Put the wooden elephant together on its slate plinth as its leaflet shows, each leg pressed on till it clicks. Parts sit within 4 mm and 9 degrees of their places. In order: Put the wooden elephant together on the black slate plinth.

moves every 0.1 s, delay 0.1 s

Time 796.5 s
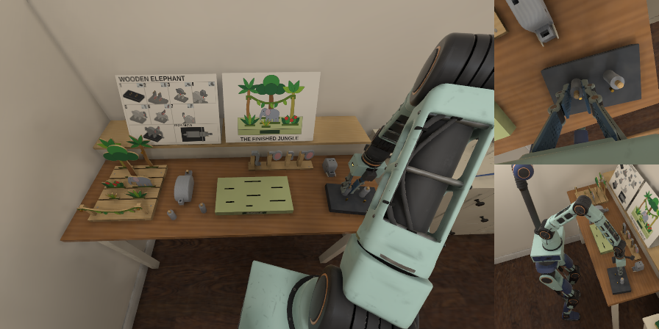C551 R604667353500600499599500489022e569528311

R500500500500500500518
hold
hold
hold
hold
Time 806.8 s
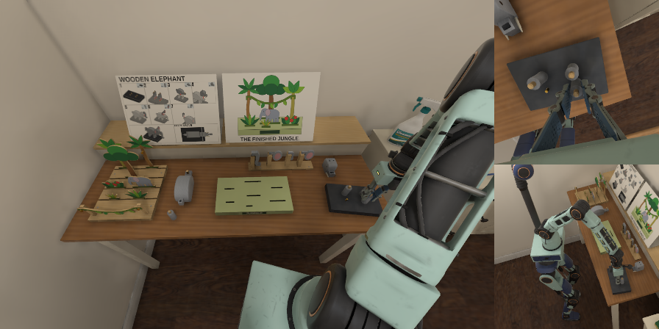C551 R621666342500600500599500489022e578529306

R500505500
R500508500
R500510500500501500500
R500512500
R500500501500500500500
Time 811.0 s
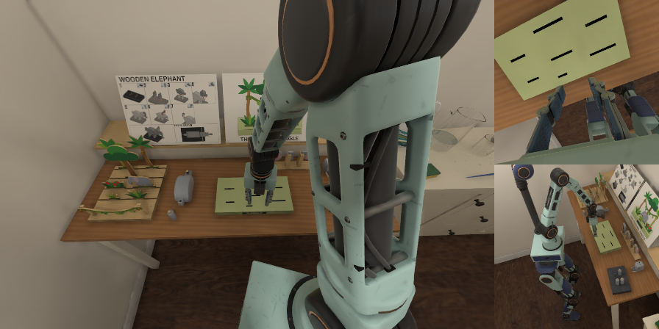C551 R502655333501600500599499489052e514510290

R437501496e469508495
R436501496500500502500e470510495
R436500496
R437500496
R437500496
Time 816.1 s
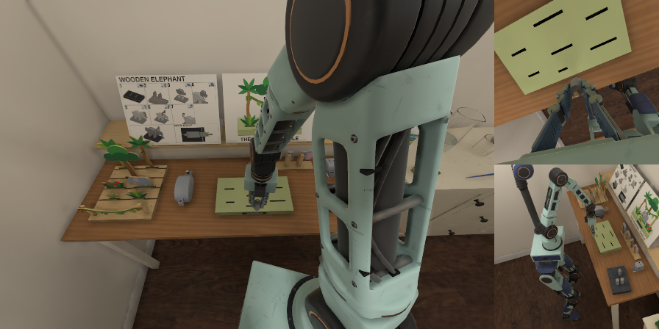C551 R515654331498600500599502489022e522507290

R561500507500499498500
R562501507
R561501507
R562501508
R562500509
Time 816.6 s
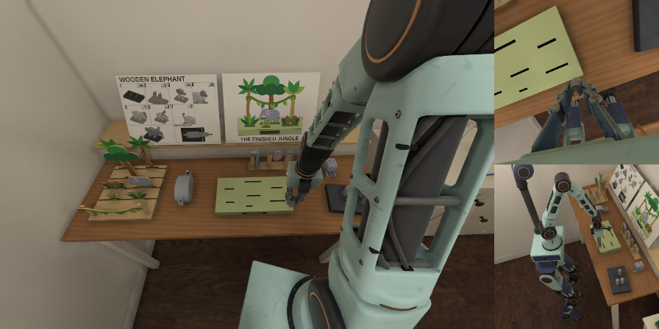C551 R548655335499600499599501490022e538508294

R562500509
R561501509
R561501511
R562502511e526513512
R560503511
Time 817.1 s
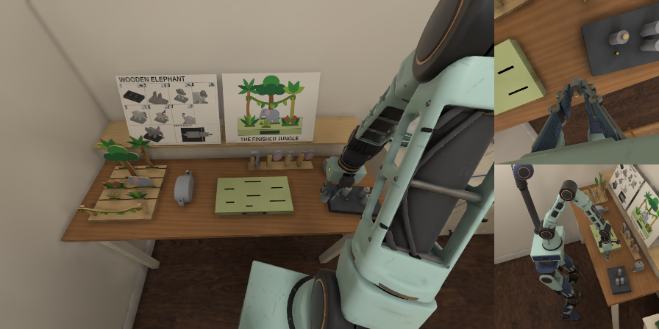C551 R581655340499600499599501490022e554513299

R556506512
R548509511
R532514508
R515515504
R504509502
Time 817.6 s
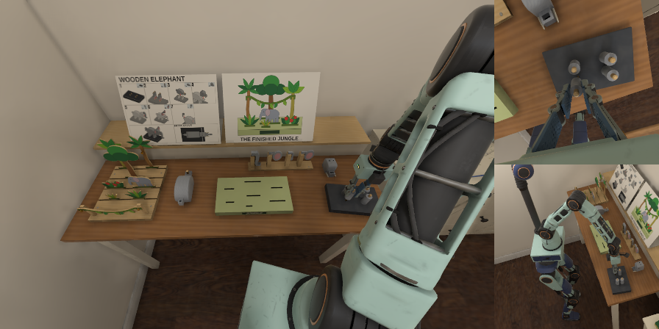C551 R603661344499600499599501490022e566522305

R500503501
hold
hold
hold
R500502500
R500504500499501500500
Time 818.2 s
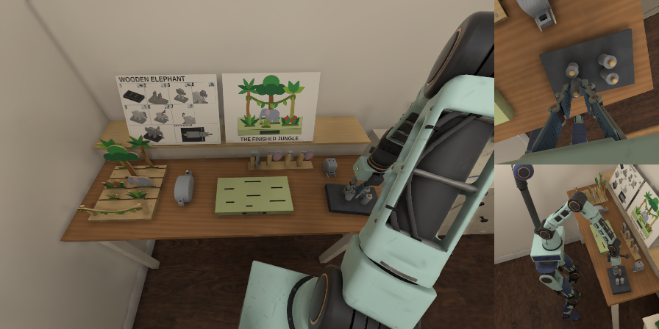C551 R603662344500600499599500490022e567522306

R500506500
R500506500
R501505500
R501505500
R500506500
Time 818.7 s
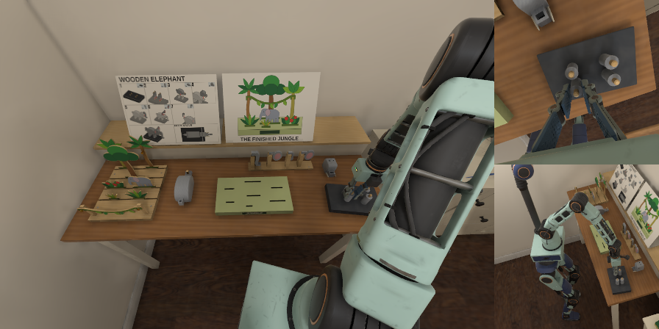C551 R603665344500600498599500489022e567524307

R500506500
R500505500
R500506500
R500509500
R500511500
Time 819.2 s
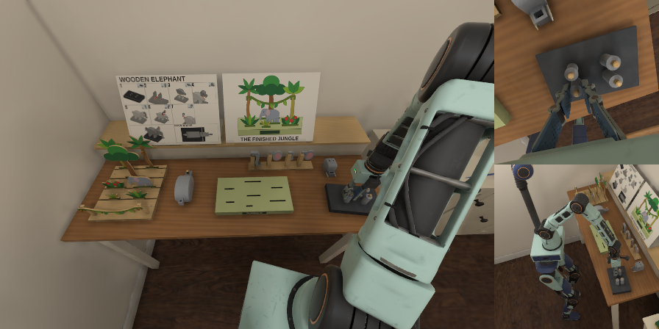C551 R603666345500600499599500489022e569525309

R501512500
R500512500
R501501501
hold
R501499500
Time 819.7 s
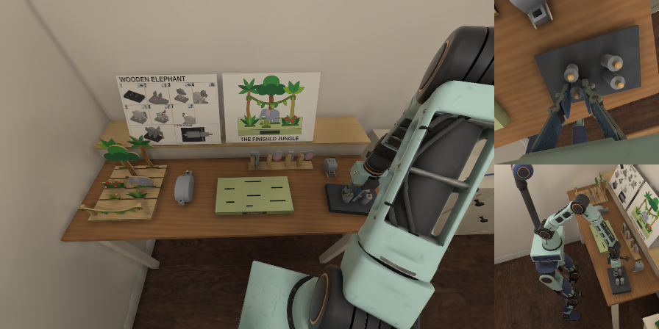C551 R603668344500600498599500489022e568526308

hold
hold
hold
R501499500500500500518
hold
R500499500
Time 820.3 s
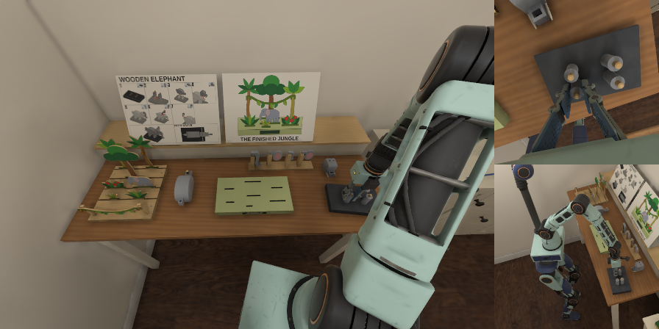C551 R603668344500600498599500489028e569526309

hold
hold
hold
R500491500
R500482500
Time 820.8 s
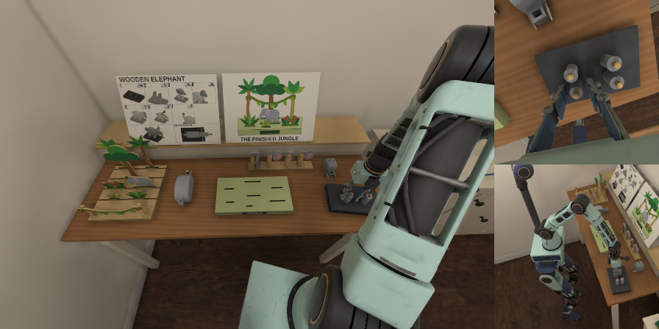C551 R603666344500600498599500489040e568525308

R500477500
R498476499
R490477500
R478479502500500500540
R460485504500499500540
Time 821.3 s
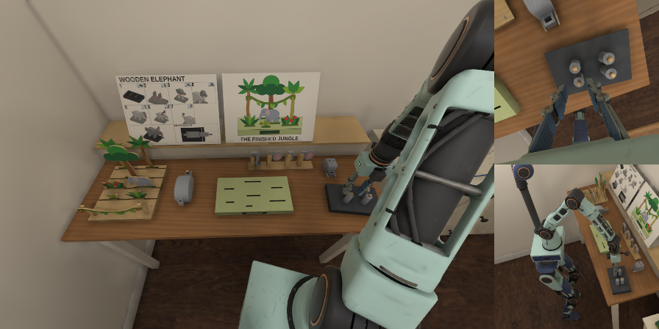C551 R598654345500600499599500489041e561517302

R445492504500499500540
R437497505500499500539
R435500505500498501500
R436502505
R437502506500498501500
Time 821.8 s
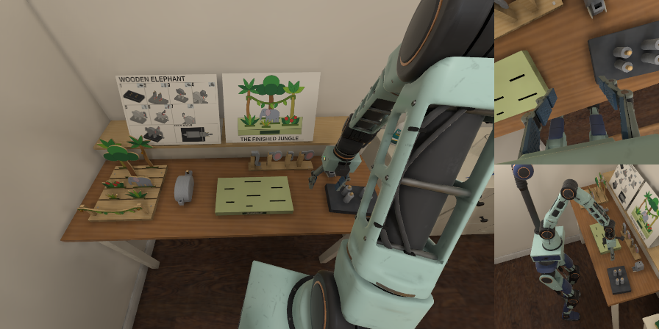C551 R566652348500600499600500491088e545512299

R435502505
R434502505500498500500
R437501505500498500500
R437501505500498501500
R435501506
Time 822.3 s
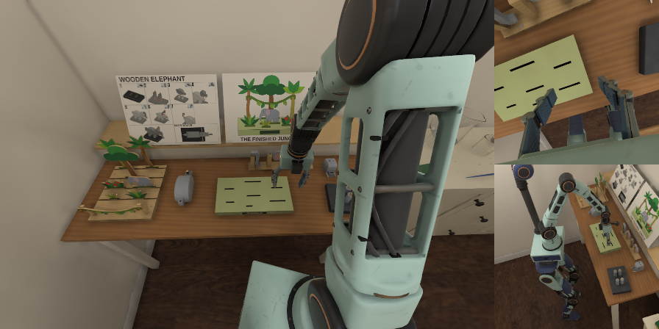C551 R531653351501600499600499495088e529512299

R435501506500498501500
R436501505
R436500505500498501500e468508500
R436500506501498501500
R437500505501498501500
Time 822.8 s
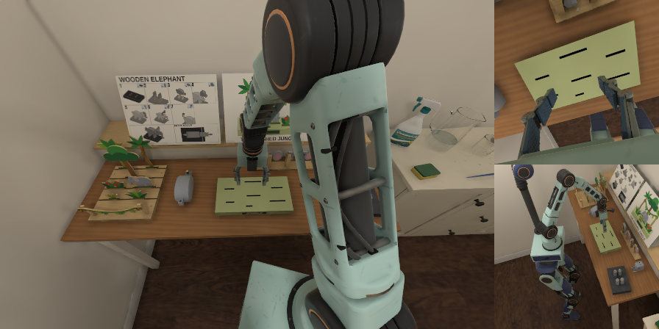C551 R497653354500600500600500498088e512516299

R436499505500498501500
R436499505500498501500
R435499506501498501500
R436499506501498500500
R437499506
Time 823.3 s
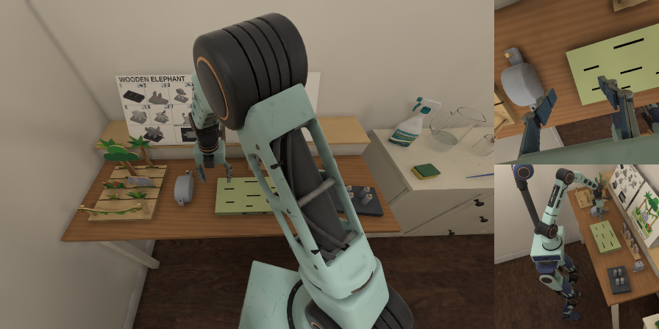C551 R462652358501600500600499501088e495525300

R436501506500498501500
R440504505
R447507505
R464511503
R479514502
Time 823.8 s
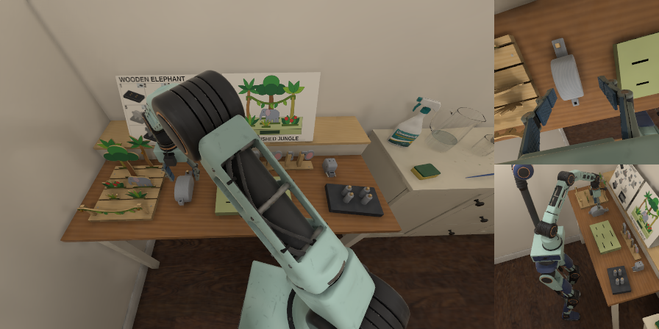C551 R433655360501600500600499503088e481540303

R493509501
R498503501
hold
hold
R501509500500500500492
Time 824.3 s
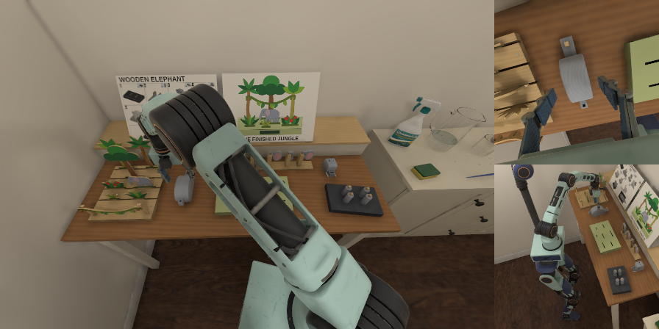C551 R431658361500600500600500503088e480542303

R501518500
R500524501
R499523501
R500521500
R500517500500500500500
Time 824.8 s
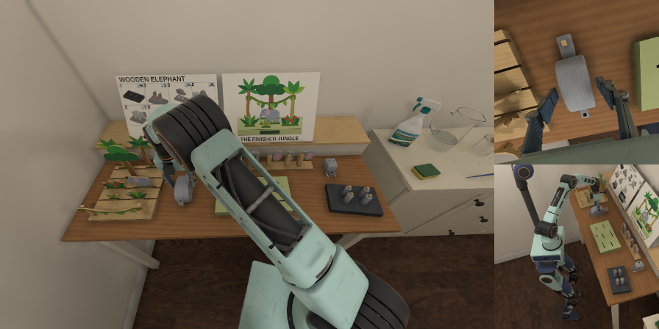C551 R431669361500600500600500503080e477549306

R501510500
hold
hold
R500499500500500500462
hold
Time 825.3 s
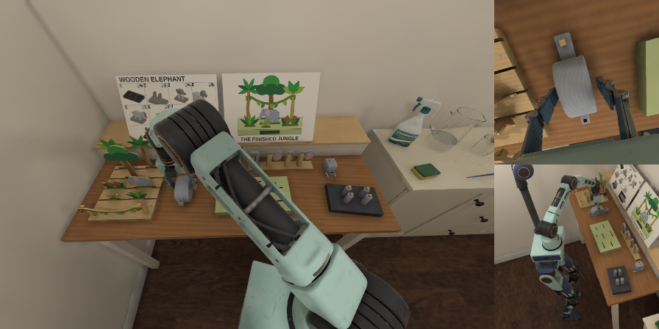C551 R431671361500600500600500503080e477550307

hold
hold
hold
R500501500
hold
